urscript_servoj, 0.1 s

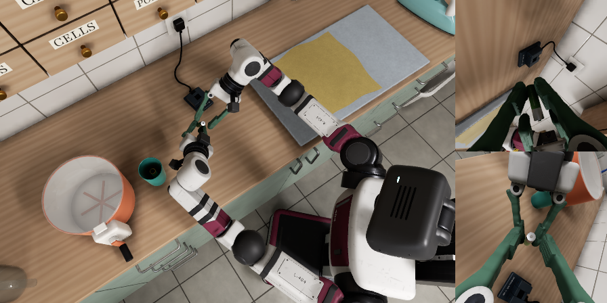R joints 60 53 77 -99 99 -66, 541 -235 161, 48 55 -69, 87 -16 47, 30. L joints 85 -7 33 -124 68 95, 565 -222 121, 21 -83 -52, 83 -12 54, 12. Torso joints 613. Camera 391 148 960, 8 -35 -93, -98 -20 -1
servoj([1.0434, 0.9311, 1.3508, -1.7198, 1.7295, -1.1474]) # right
rq_move(179) # right
servoj([1.4882, -0.1268, 0.5763, -2.1727, 1.1847, 1.6635]) # left
rq_move(224) # left
set_torso([0.613])

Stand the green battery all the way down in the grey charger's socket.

servoj([1.0373, 0.9077, 1.3537, -1.7427, 1.7204, -1.1480]) # right
servoj([1.4907, -0.1270, 0.5681, -2.1697, 1.1809, 1.6582]) # left
rq_move(238) # left
